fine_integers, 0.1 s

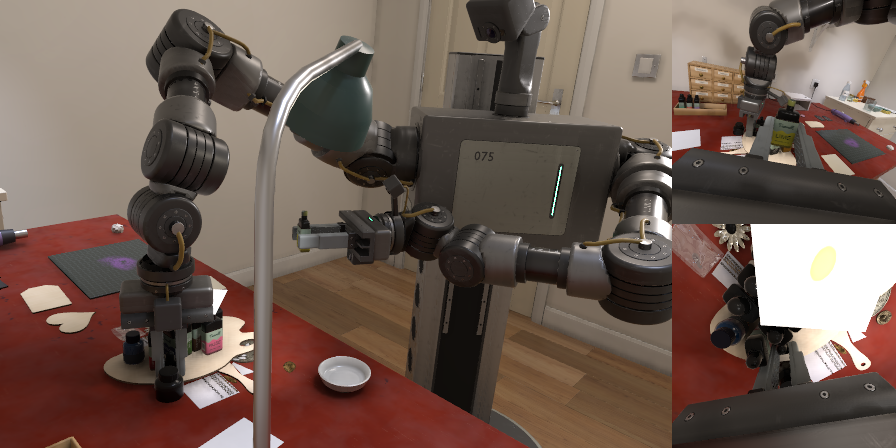R 458 -534 18, 0 0 -100, -30 95 0, 15. L 321 -370 164, 31 -95 0, -95 -31 1, 27. Camera 1081 -333 430, -95 1 -30, -1 100 6
45826,-53418,1841,-4781,31027,3,1483,32131,-37045,16413,14369,-10364,14364,2736

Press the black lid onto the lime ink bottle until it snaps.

45960,-53287,2708,-4778,31031,-1,0,32129,-37042,16425,14359,-10373,14364,17
